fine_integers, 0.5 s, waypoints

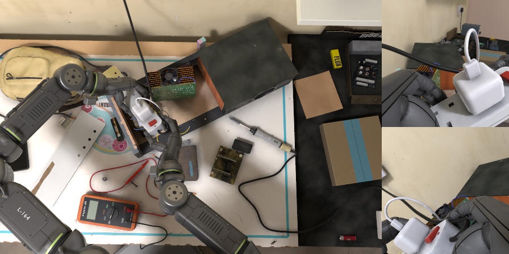R 369 408 208, -15 92 -36, 99 13 -9, 44, tips 10 17 104, 18 75 105, 3 72 105, -10 62 102, -23 63 92. L 375 489 173, 2 -70 -72, -100 -1 -2, 41, tips 13 -9 105, 16 -63 105, 4 -63 105, -10 -63 102, -23 -69 92. Camera 332 201 1191, 11 15 -98, 79 -62 0
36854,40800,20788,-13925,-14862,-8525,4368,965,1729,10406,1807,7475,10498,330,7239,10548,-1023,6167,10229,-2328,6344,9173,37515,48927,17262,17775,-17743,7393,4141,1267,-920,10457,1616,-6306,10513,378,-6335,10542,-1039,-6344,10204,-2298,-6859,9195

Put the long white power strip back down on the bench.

36884,40818,20731,-13919,-14857,-8584,2927,1836,6327,8011,1689,4208,9898,372,5112,10051,-1026,6157,10230,-2315,6467,9175,37489,48927,17304,17854,-17697,7399,2695,1772,-5722,8452,1660,-3535,9603,427,-4686,10024,-1060,-5553,10031,-2300,-6475,9194
